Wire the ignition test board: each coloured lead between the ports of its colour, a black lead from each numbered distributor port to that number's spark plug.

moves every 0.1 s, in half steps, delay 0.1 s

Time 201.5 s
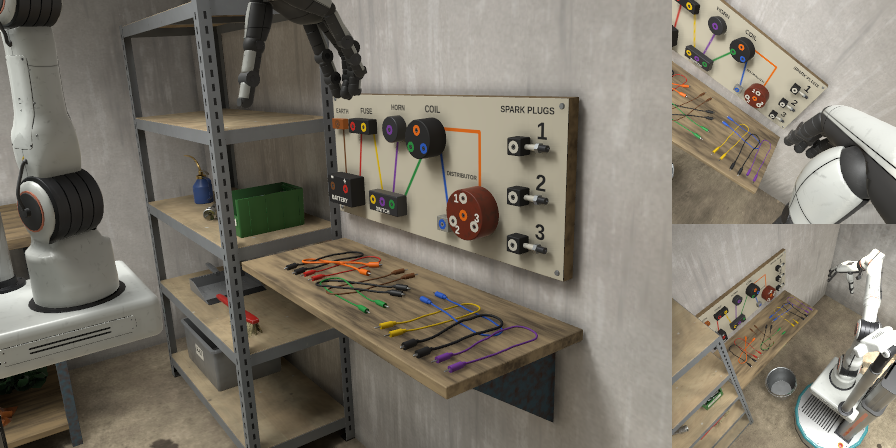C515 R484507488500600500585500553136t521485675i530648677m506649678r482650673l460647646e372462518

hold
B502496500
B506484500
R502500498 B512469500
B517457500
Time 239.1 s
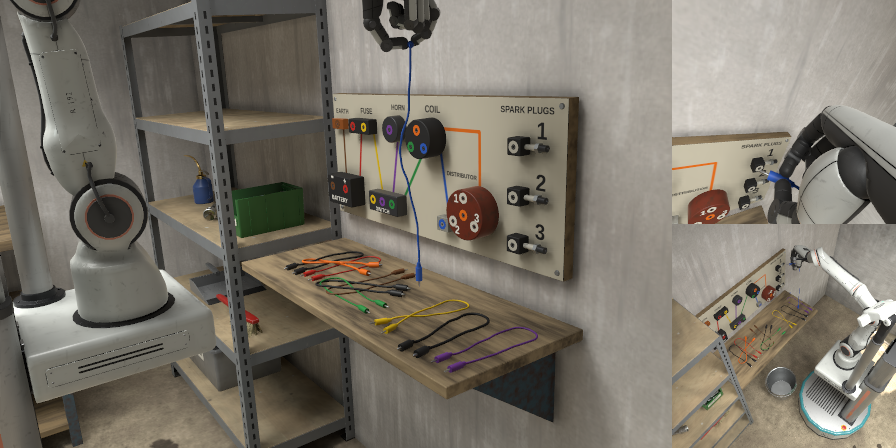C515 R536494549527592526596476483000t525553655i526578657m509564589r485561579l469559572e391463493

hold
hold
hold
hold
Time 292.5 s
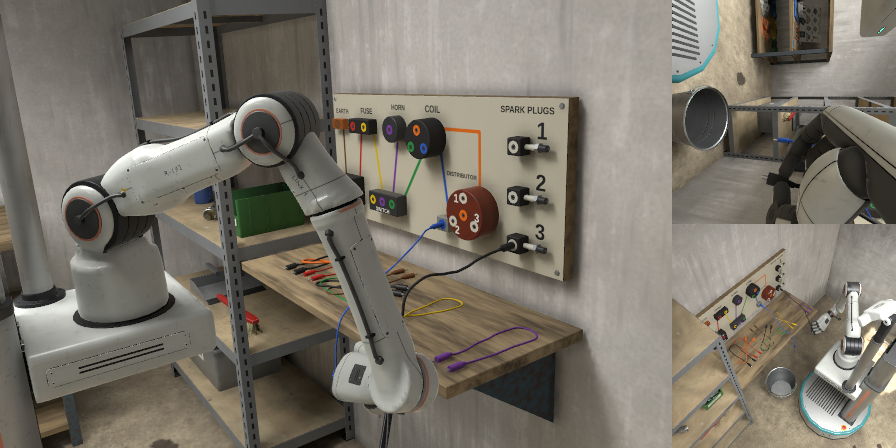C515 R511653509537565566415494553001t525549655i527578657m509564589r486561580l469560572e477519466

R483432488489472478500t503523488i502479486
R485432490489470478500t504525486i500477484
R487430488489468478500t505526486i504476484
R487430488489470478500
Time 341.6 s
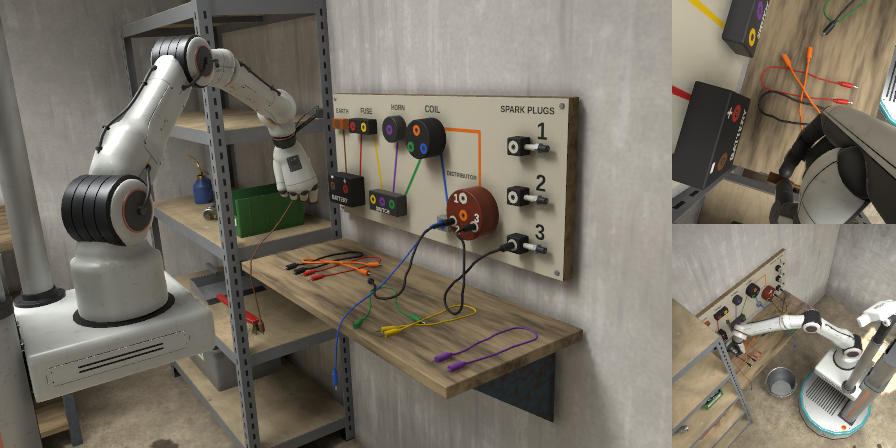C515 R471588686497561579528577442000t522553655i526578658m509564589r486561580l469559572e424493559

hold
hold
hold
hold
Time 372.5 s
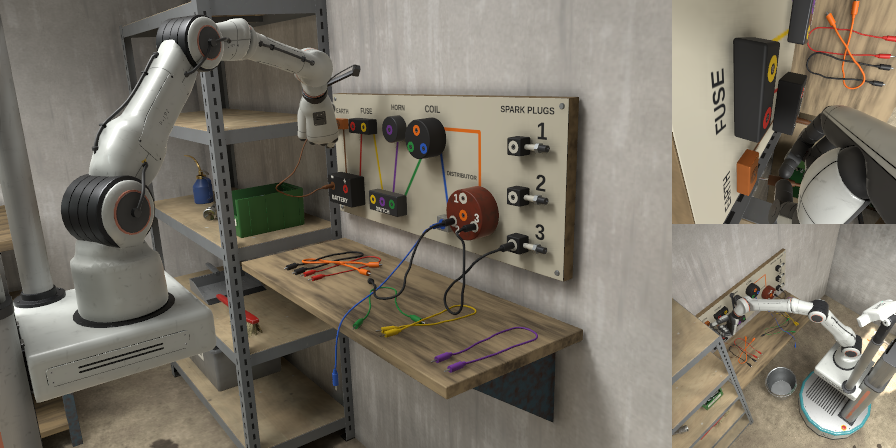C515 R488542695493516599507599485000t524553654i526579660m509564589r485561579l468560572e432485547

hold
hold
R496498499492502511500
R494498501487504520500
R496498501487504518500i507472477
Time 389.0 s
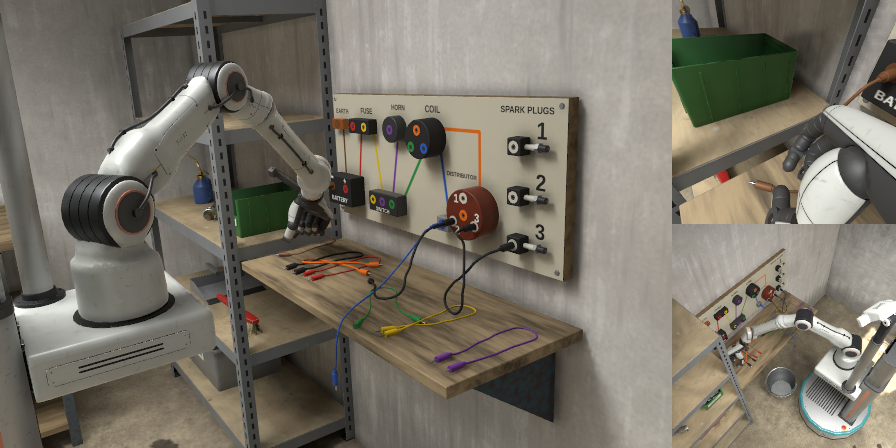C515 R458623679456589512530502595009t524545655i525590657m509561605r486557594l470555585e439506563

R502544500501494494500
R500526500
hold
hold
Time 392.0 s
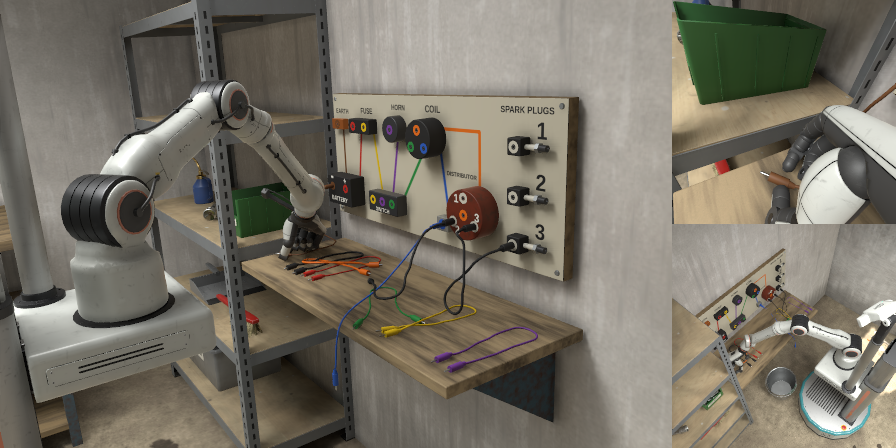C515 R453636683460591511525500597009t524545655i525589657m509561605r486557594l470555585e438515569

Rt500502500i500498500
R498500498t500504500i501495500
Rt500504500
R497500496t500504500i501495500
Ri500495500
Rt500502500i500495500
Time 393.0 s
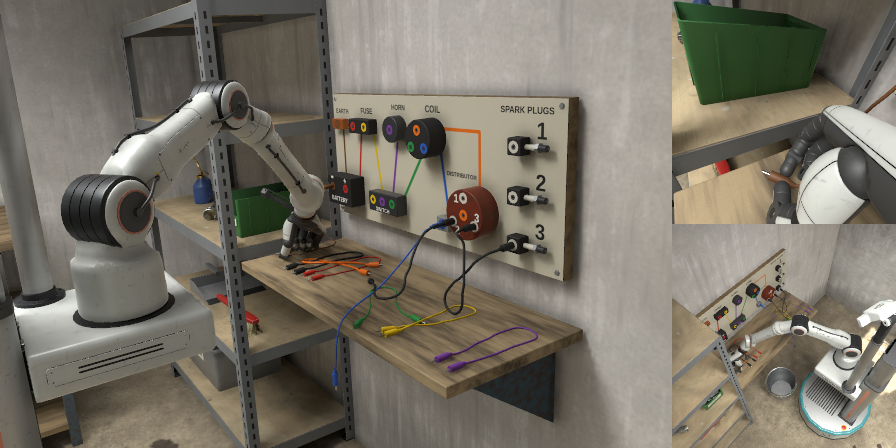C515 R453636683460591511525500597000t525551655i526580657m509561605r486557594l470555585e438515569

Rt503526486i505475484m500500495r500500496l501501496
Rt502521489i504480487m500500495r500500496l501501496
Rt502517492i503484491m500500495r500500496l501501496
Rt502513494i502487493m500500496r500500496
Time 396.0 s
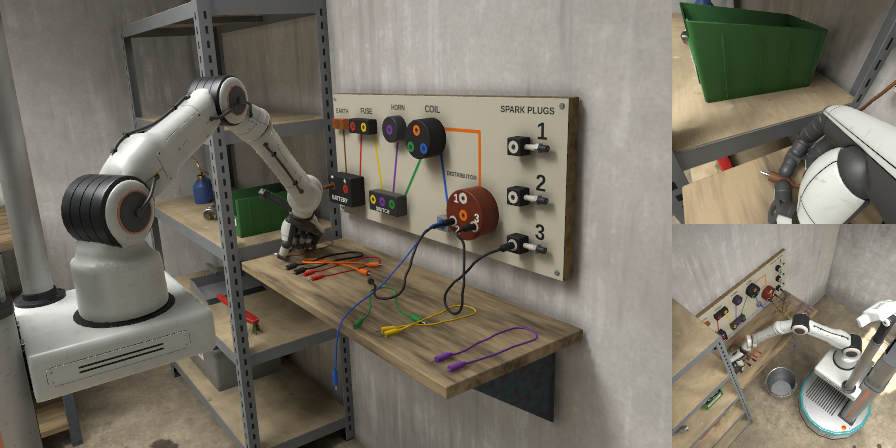C515 R451635679460591511525500597000t524553654i527578657m509564589r485561580l469559572e437511567

R470446439500502502500t503522488i504479487
R477422448499504504500t504525486i505477485r500500499
R493414475497510508500t504526485i505475484l501500500
R507418495494514513500m500499501
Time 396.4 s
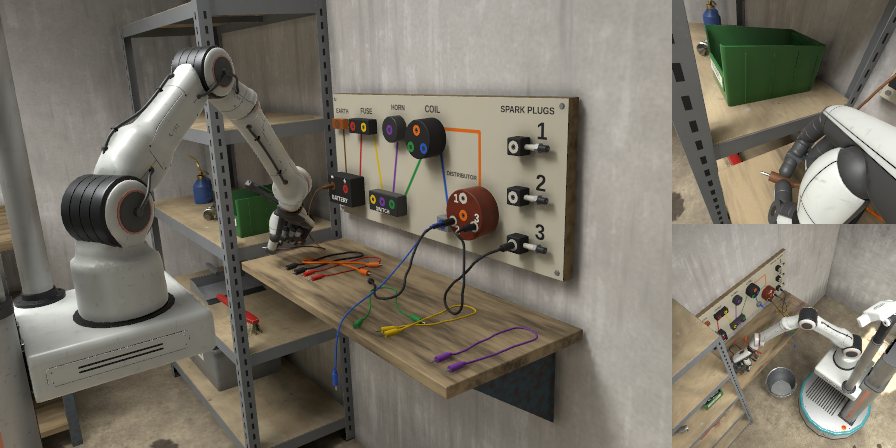C515 R445624668460591513528499596000t524553654i526578657m509565588r485562579l468559572e433496558

R513424506493518519500
R513434506495522520500
R511438506495526520500
R511442506495528522500
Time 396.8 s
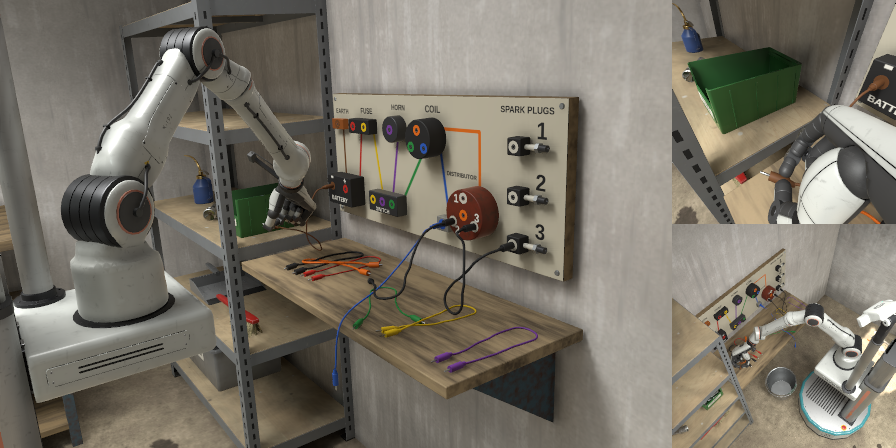C515 R447608668451586516541506591000t524553654i527578657m509564589r485561579l468559571e431489552

R512450504497528522500
R510454501497530522500
R510458501495530524500
R508462501495528524500
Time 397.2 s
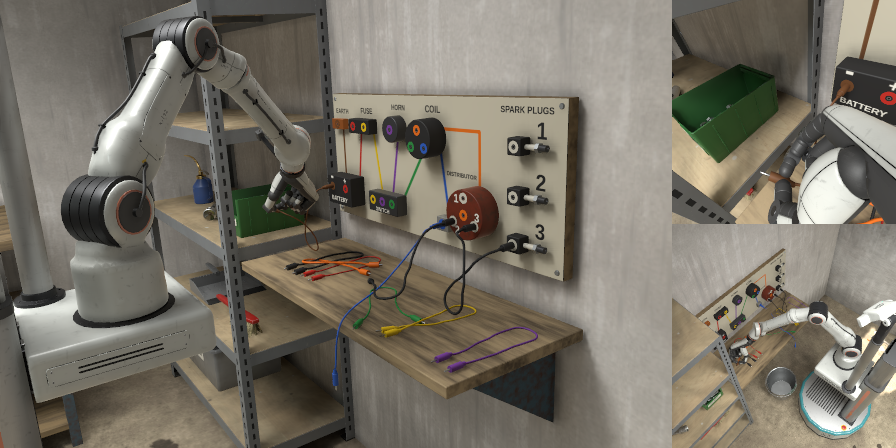C515 R449596670442577526558517579000t524553654i527578657m509564589r485561579l468559571e429484548

R510464501495528522500
R510462501495530522500
R512466502495530522500
R512466504497530522500
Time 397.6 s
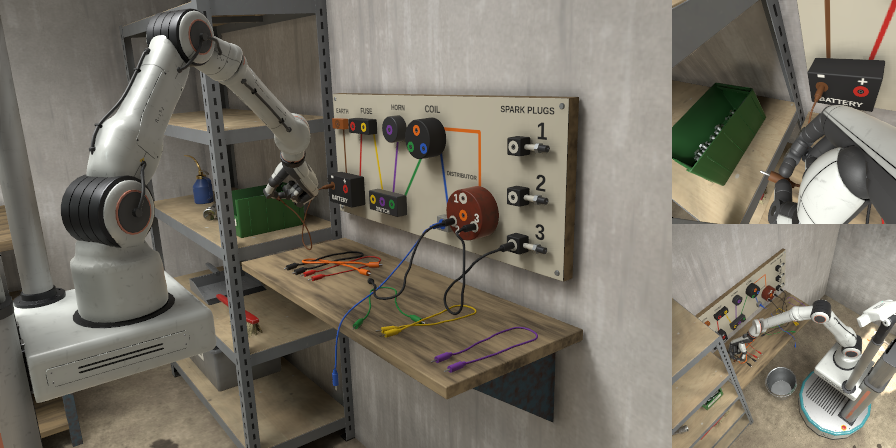C515 R451588672437568536570531564000t524553654i527578657m509564589r485561579l468559571e428482545

R514466504497528522500
R514468504495528522500
R515468506495528522500
R513468506495526520500
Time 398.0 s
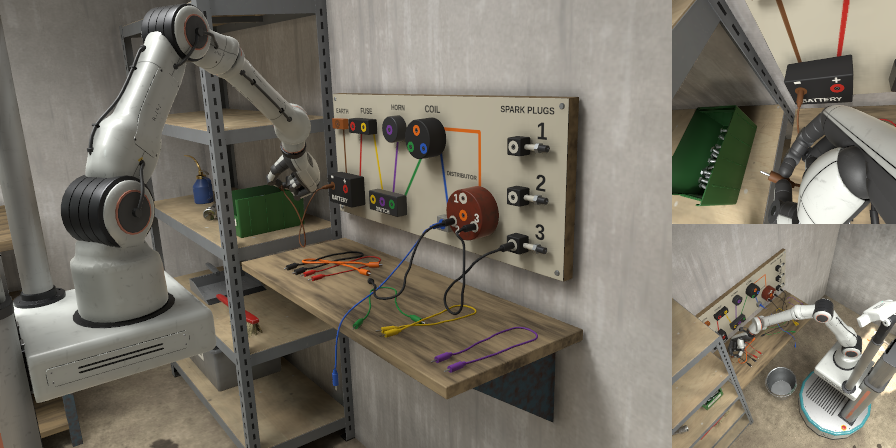C515 R454580674435559549576545546000t524553654i527578657m509564589r485561579l468559571e427480543

R513470506495526520500
R513470506495528522500
R513470506497528522500
R515468506497528520500
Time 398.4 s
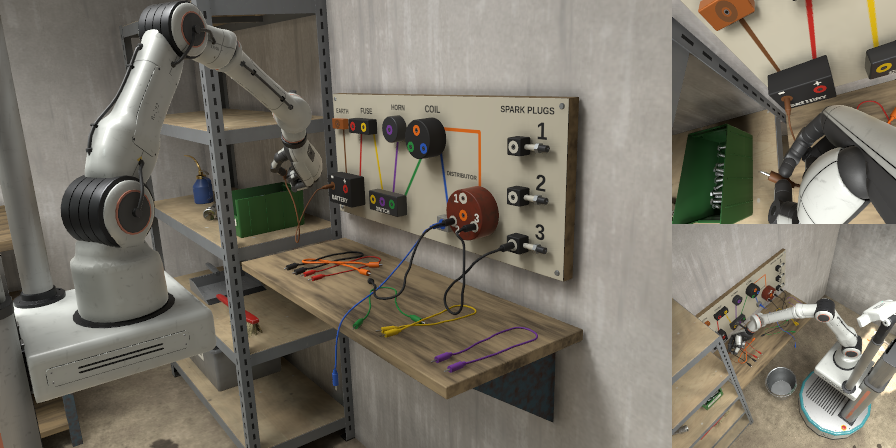C515 R457574676438551560576559529000t524553654i527578657m509564589r485561579l468559571e426479541

R516468504495528520500
R513468506495528522500
R513466506495530524500
R513468506495530522500
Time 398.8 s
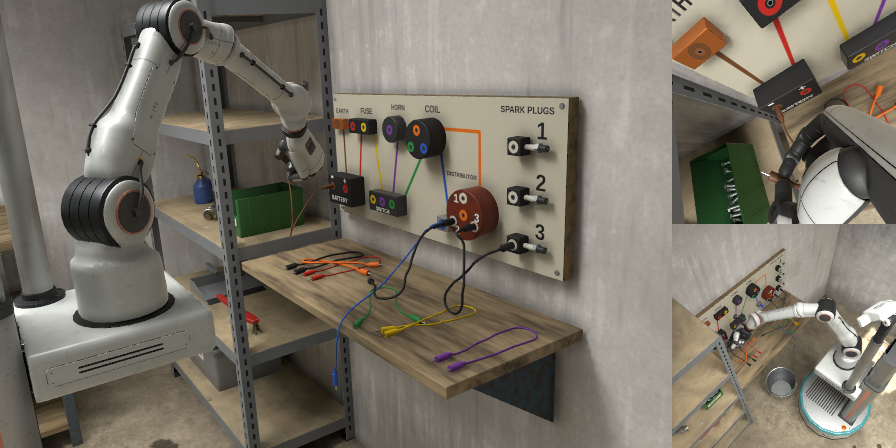C515 R461566679445543571570571511000t524553654i527578657m509564589r485561579l468559571e425478540

R513466508497528522500
R513466508497528522500
R515466508495530522500
R513466506495530524500
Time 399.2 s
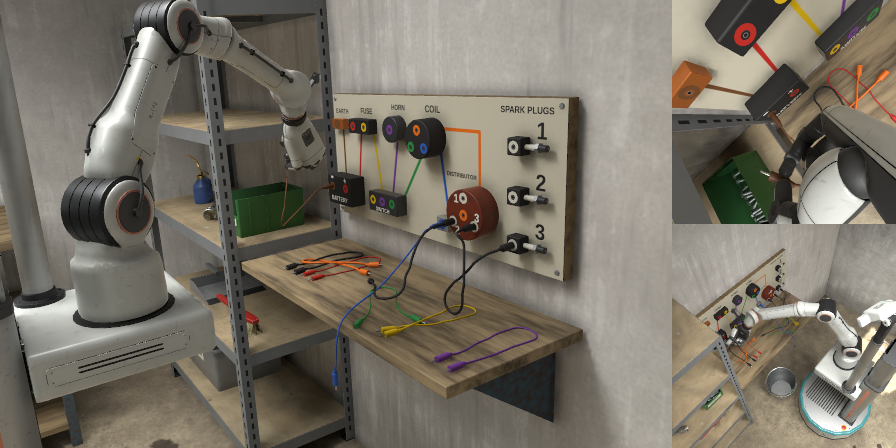C515 R465559682455537581557582494000t524553654i527578657m509564589r485561579l468559571e424477540

R513466508497530524500
R513466508497530522500t505525486i505475482
R513468510495530524500
R515470510495528524500
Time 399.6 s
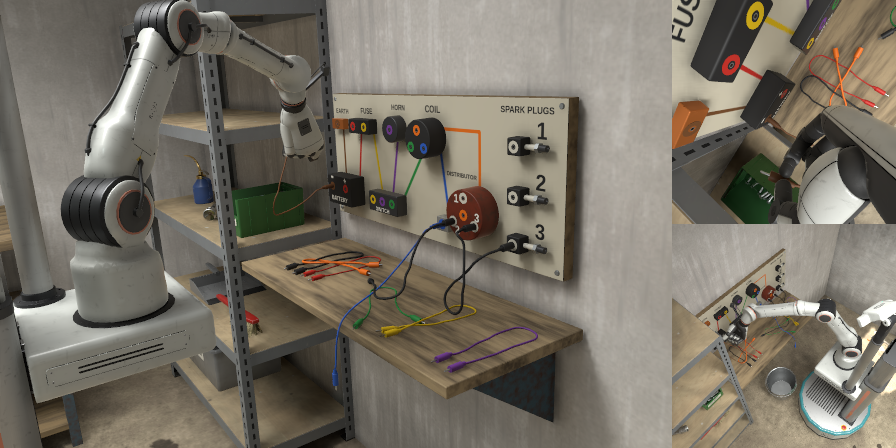C515 R469552685469534589539590480000t524553654i527578657m509564589r485561579l468559571e424478541

R517472510497526520500
R521472511498524516500
R522478513498514512500
R526482516501506506500
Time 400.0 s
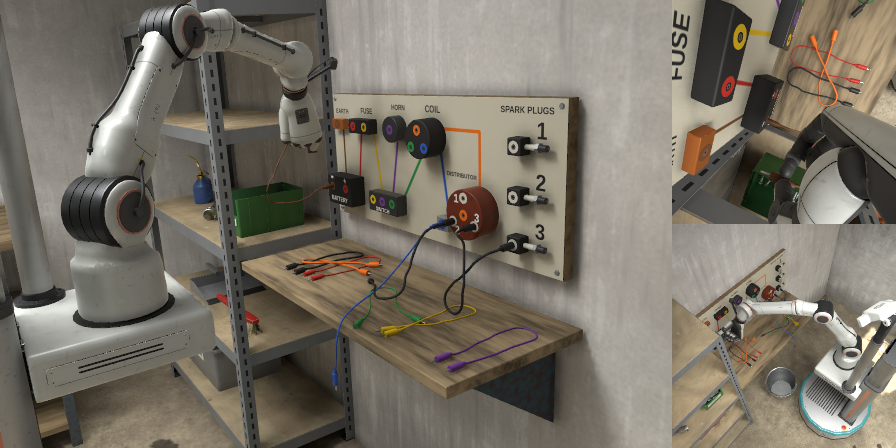C515 R473546688482533593520593470000t524553654i526578657m509564589r485561579l468559571e426480544

R517490508
hold
Rt505524487i505476483
Rt504520490i504480487m500501498r500501499
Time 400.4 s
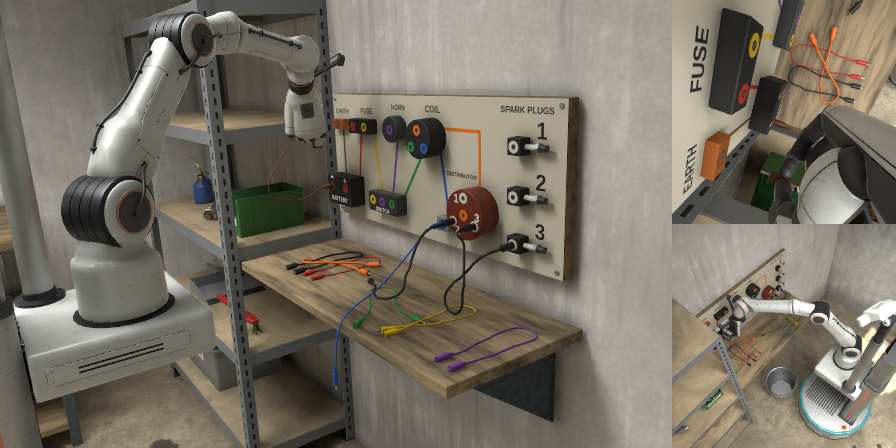C515 R477543690484533593516594470000t524553654i526578657m509564589r485561579l468559571e428483547

R503498496t503515493i503484490m500501497r500502498l500501499
R519498507500498500500t503511495i502487492m500501498r500501498
R536496515500494500500r500500499
R544498520500492500500t502512495m500500501r500499501l501499501
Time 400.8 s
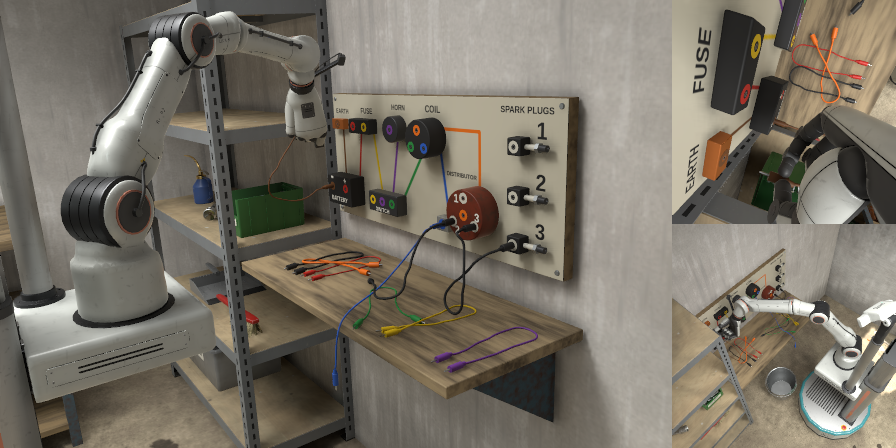C515 R478543691484533593516594470000t525553655i528578657m509565587r486563578l468560571e429484548

R540498517500494500500t503515493i503485491m500499502
R529498512500496500500t503517491i504483489
R517496506502498500500t503520490i504480487l501500501
R506496499t503522488i504478485
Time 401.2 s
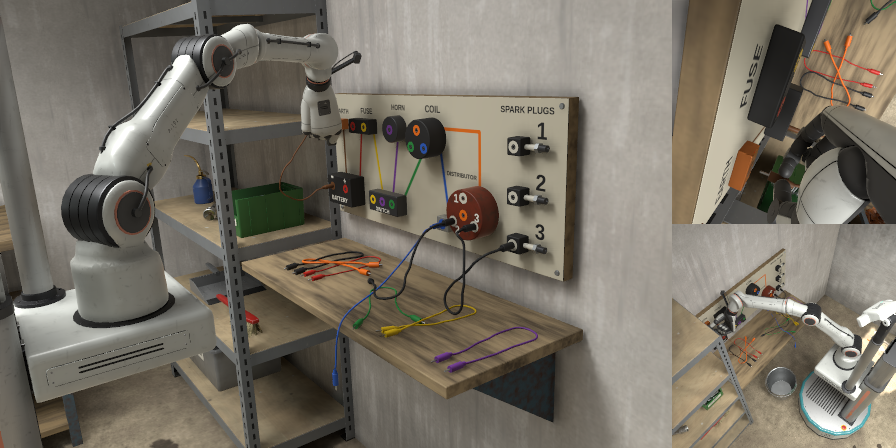C515 R487543696479534592517594470000t525552655i527578657m509564588r486561579l468559571e436494555

R501498496t504525487i505476484
Rt505526486i506475483
Rt504526486
Ri505475482
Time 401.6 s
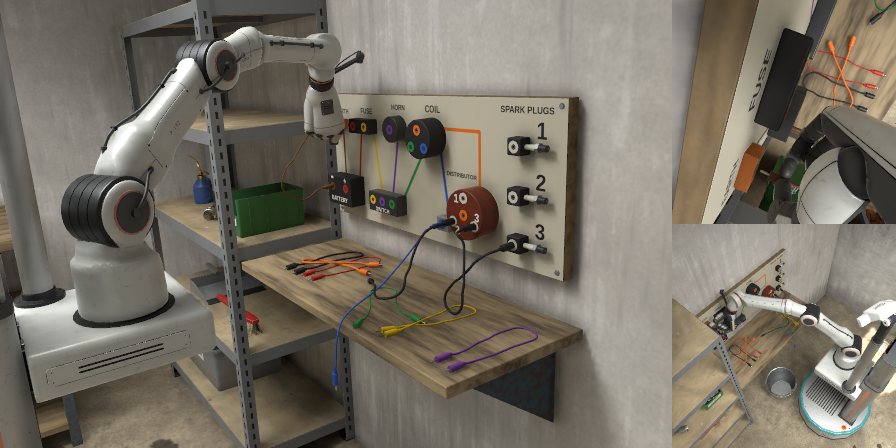C515 R488543696479533592517594470000t525553655i526578657m509564589r486562579l469560572e437495555

hold
hold
hold
hold
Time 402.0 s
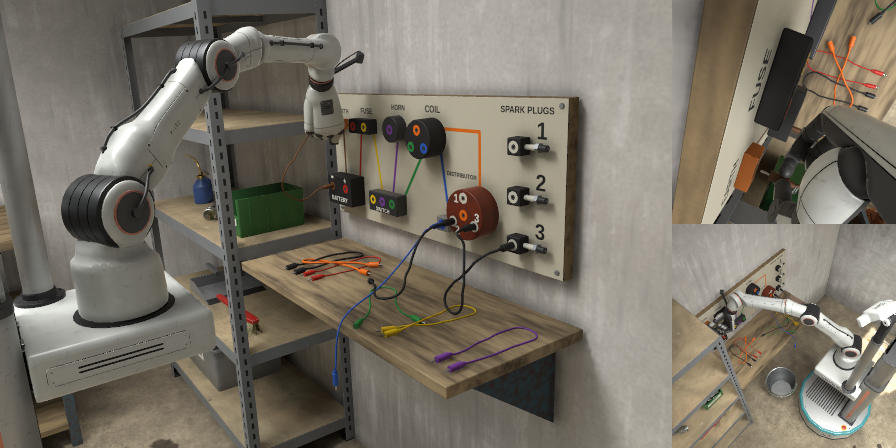C515 R488542696479533592517594470000t525553655i527578657m509564589r486562579l469560572e437495555

hold
R499500496
R502500500
R504500503
R504500501
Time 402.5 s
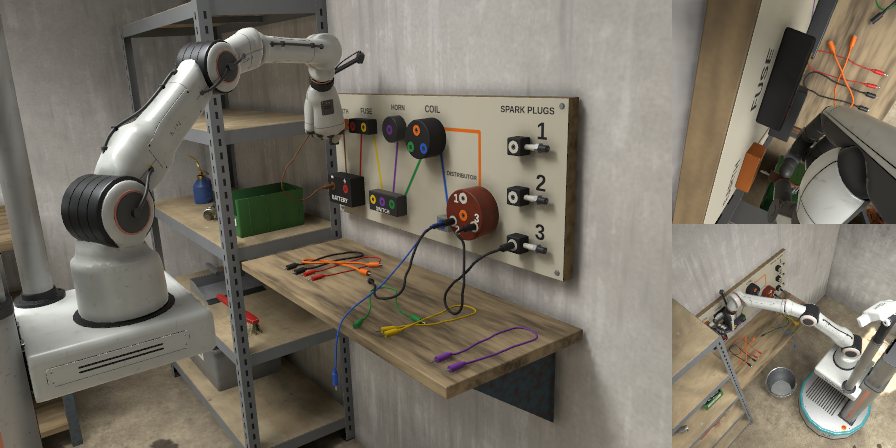C515 R488543697479533592517594470000t525553655i527578657m509564589r486562579l469560572e437496556

R502498498
R503498496
R503498496
R502498498
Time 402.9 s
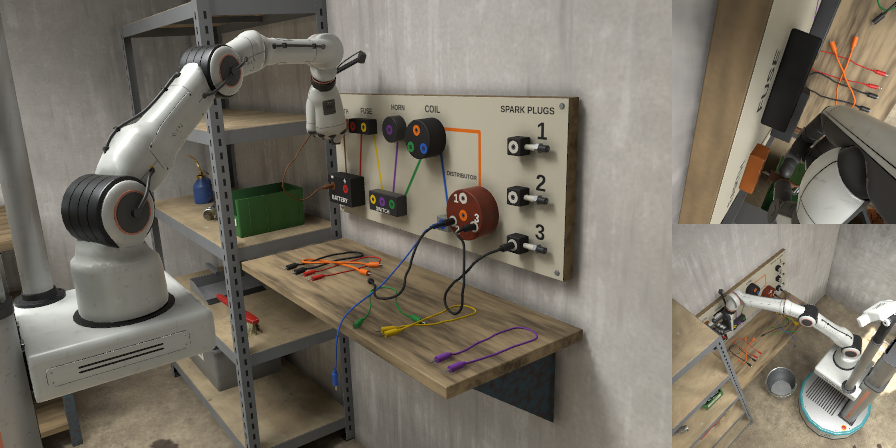C515 R489543698479533592517594470000t525553655i527578657m509564589r486562579l469560572e438498557

R502500498
hold
hold
R501498496498496502500
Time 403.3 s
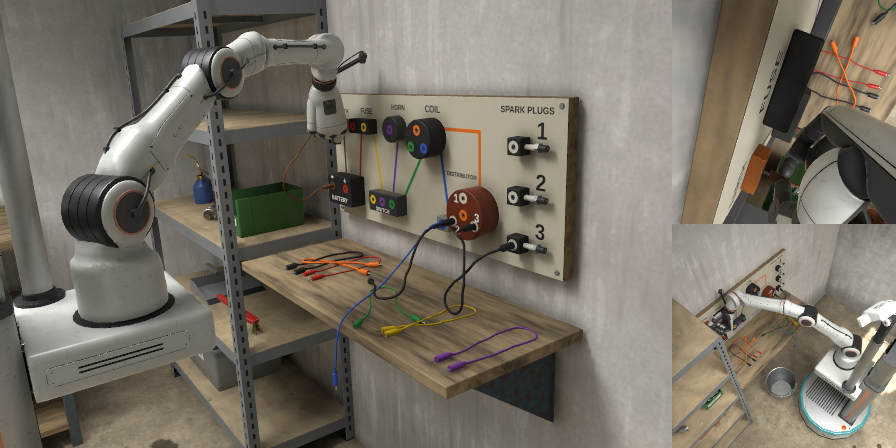C515 R490543698479533592517594470000t524553655i527578657m509564589r486562579l469560572e439499558

R503496496497494506500
R506496497497492508500
R509496495497494508500
R507500495497496504500
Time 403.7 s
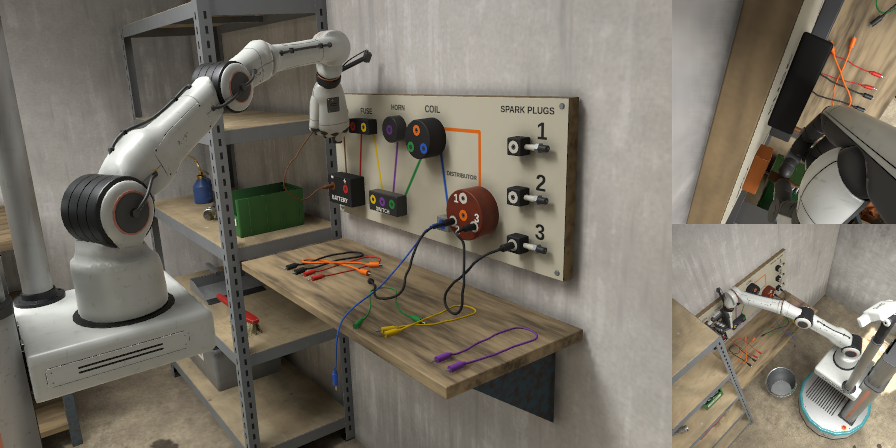C515 R490542698474535590514594468000t524553655i527578657m509564589r486562579l469560572e442506561

R503502492e522588531
Re514556518
hold
hold
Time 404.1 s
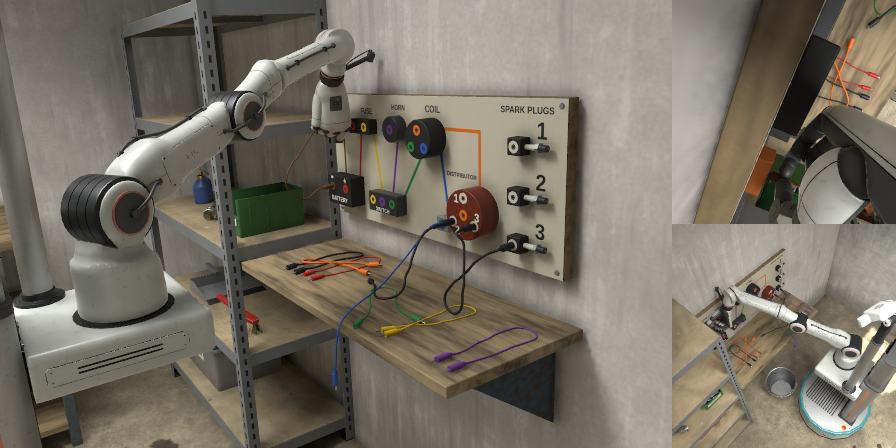C515 R491542699473536589513593467000t524554655i526579657m509564589r486562579l469560572e446521567

hold
R504500484e497476492
R507500479e494454481
R505500476
